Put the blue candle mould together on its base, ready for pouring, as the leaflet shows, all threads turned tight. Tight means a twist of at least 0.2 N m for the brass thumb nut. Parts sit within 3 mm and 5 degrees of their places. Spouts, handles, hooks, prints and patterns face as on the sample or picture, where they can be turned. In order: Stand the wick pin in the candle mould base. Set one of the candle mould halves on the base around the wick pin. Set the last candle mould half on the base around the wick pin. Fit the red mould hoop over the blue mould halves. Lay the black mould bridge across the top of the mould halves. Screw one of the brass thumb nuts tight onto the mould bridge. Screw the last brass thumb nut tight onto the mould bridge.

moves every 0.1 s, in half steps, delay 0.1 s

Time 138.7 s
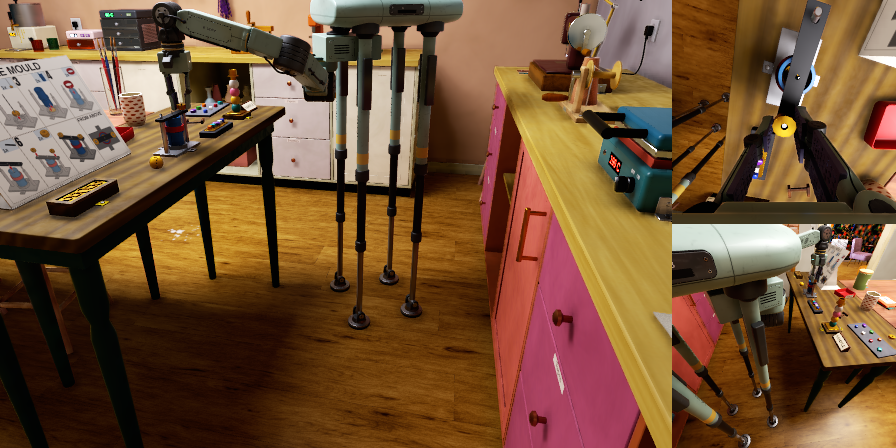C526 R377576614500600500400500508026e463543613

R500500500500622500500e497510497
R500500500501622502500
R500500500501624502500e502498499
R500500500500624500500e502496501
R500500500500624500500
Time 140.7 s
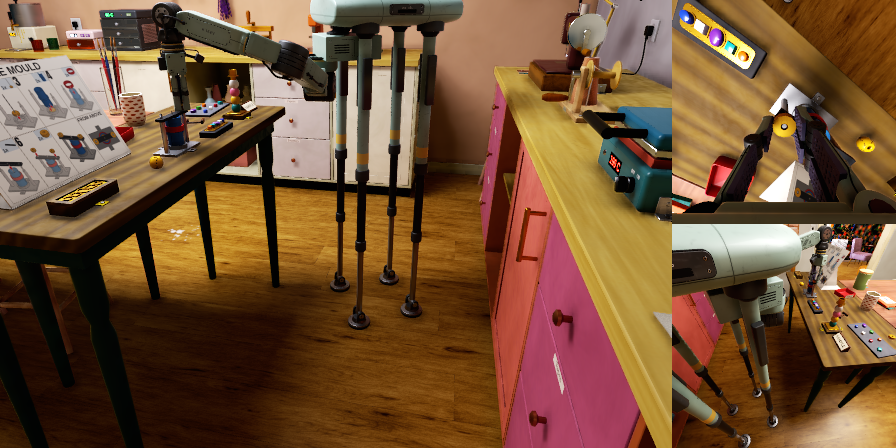C526 R377576615500600500529500404026e462546612

R500500500500530500500
R500500500500506500500
hold
R500500500500500500512
R500500500500498500500
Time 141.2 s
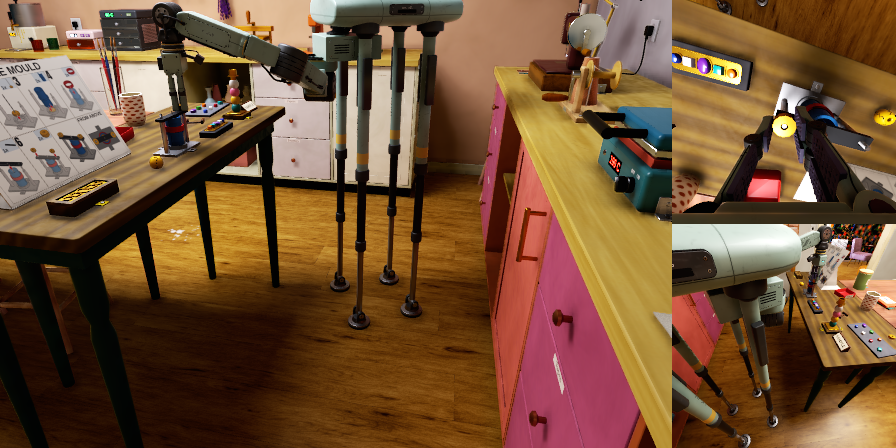C526 R377576615500600500507500400026e461548611

R500500500500492500500e505492503
R500500500500470500500
R500500500500446500500
R500500500500418500500
R500500500500396500500
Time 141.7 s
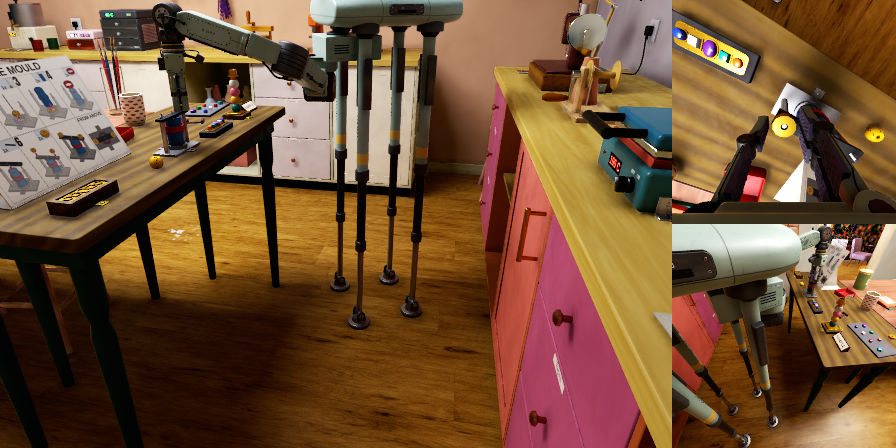C526 R377576615500600500533500406038e462546612

R500500500500386500500
R499500498500384500500
R499500498502380499500
R499498498502382499500e508466514
R500500500500382500500
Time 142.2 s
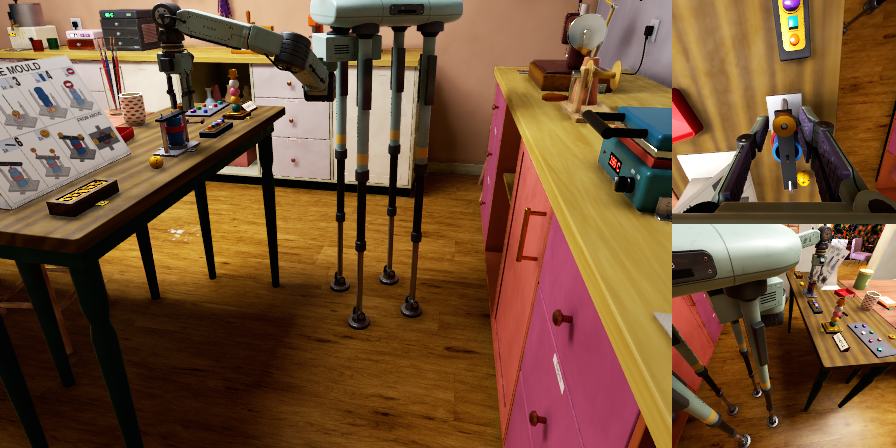C526 R376576614500600500598500479038e464540614

R500500500500384500500e503490503
R500500500500382500500
R500500500500382500500e499506496
R500498500500382500500
R500500500502382499500e499504498
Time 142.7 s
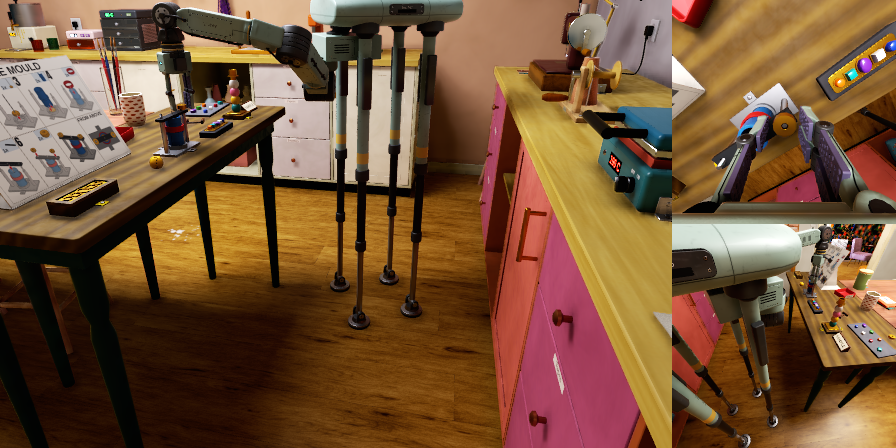C526 R377576614500600500569500573038e465536616

R502500499502380499500e500500500
R500502500500388500462e499504498
R500500500499432498500
R500500500500478500500
R500500500500522500500
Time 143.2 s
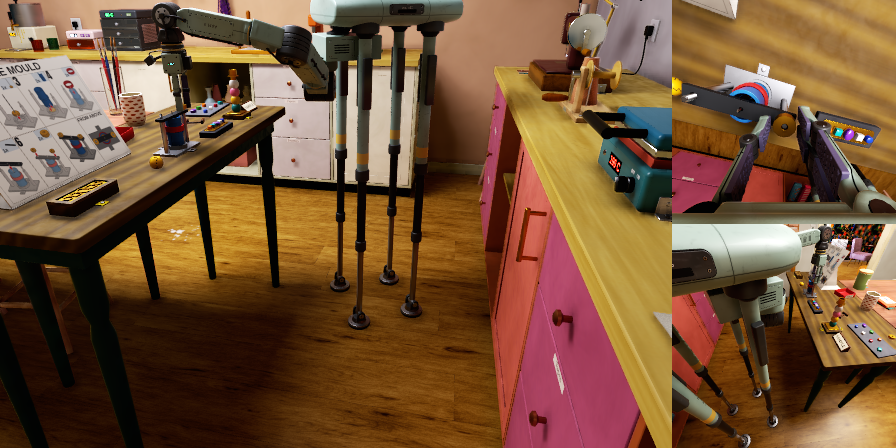C526 R377576614500600500492500600030e465536616

R500500500500552500500
R500500500500582500500
R500500500500604500500
R500500500501616502500
R500500500501616502500
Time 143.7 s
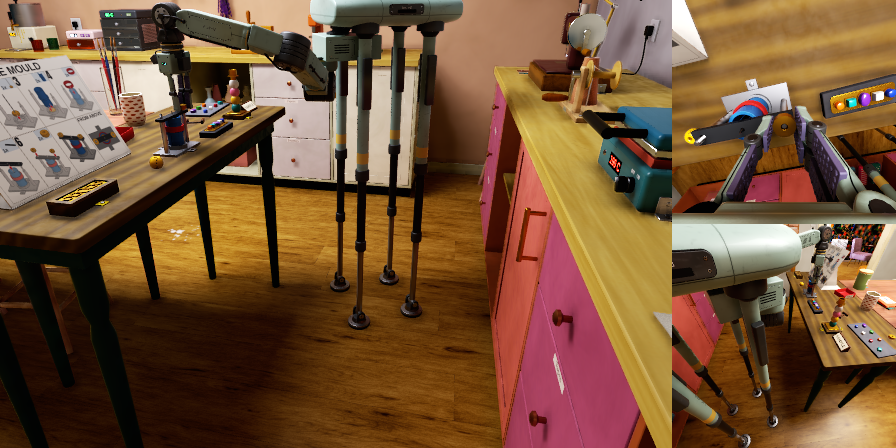C526 R377576614500600500553500585026e463540614

R500500500501618502500
R500500500498618501500
R500500500499616502500e499504498
R500500500501618502500
R502500499501616502500e502502499
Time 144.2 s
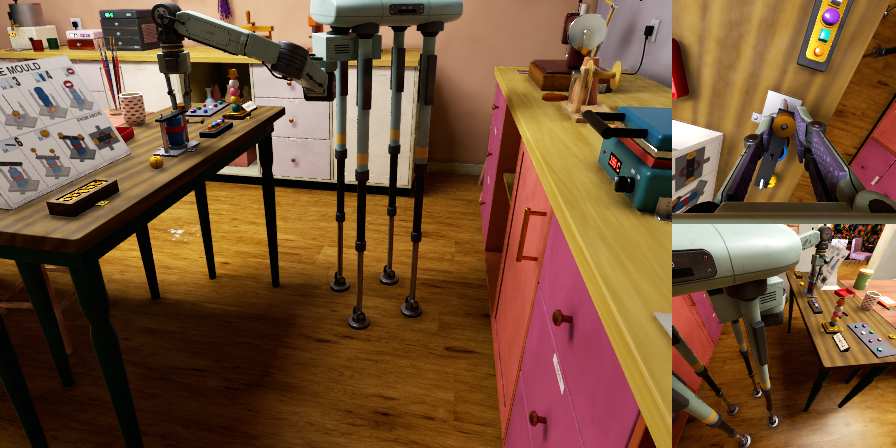C526 R377576614500600500600500498026e461546612

R502500499501616502500e507490502
R502498499499616502500
R502498499499608502500
R502498499500570500500
R500498500500528500500
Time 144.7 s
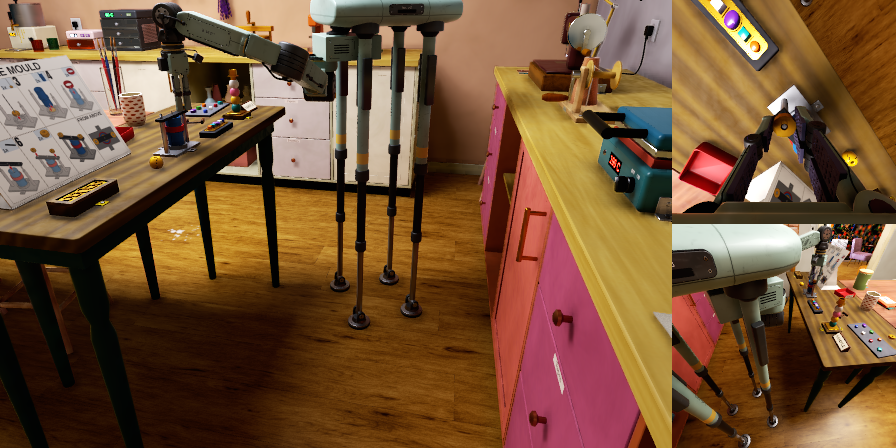C526 R377576615500600500554500416026e462547612

hold
hold
R501498498500498500512
R501498498500492500500
R501498498500470500500
R500500500500444500500
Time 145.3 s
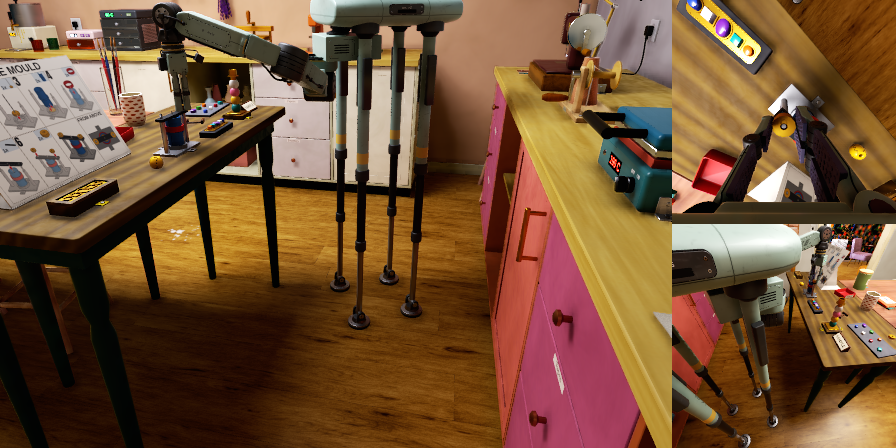C526 R377576614500600500551500414030e461547612

R498502501500412500500
R498500501500390500500
R500500500502378499500
R500500500500378500500e512466513
R500500500500376500500
